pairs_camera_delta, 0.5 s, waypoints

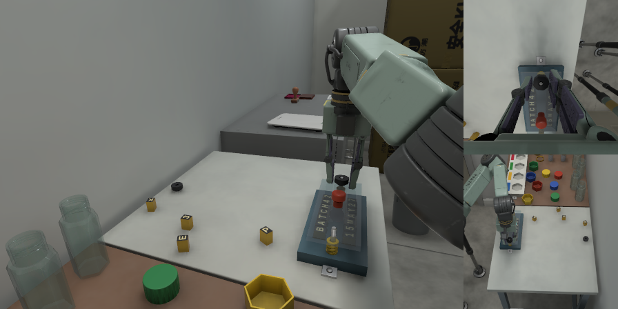R 227 42 591, 5 93 36, 91 10 -39, 31. Base. Camera 332, -5 -93 -36

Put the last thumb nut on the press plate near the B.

position x=+0 y=-11 z=-4 rotation rx=-0.1 ry=+0.4 rz=+0.1 grip=+4 | base forward=+0 left=+0 turn_left=+0.0
